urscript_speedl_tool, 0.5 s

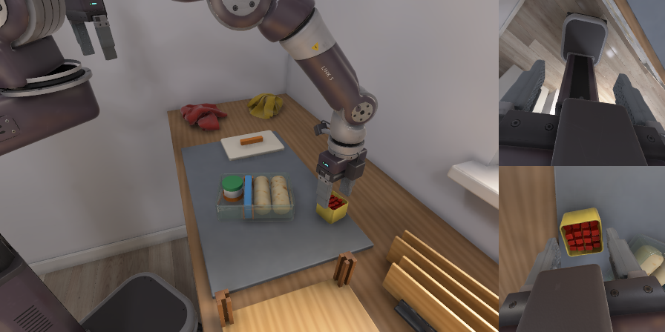R 186 421 461, 0 100 0, -85 0 -53, 64. L -394 147 726, 0 100 0, 83 0 -57, 94. Base. Camera 494, -2 58 81, 100 3 0

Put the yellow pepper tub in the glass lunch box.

speedl(in_tool([0.000, 0.002, 0.011, 0.00, 0.00, 0.00]), a=5) # right
rq_move(115) # right
speedl(in_tool([0.000, 0.000, 0.000, 0.00, 0.00, 0.00]), a=5) # left
rq_move(0) # left
set_base([0.000, 0.000, 0.000])
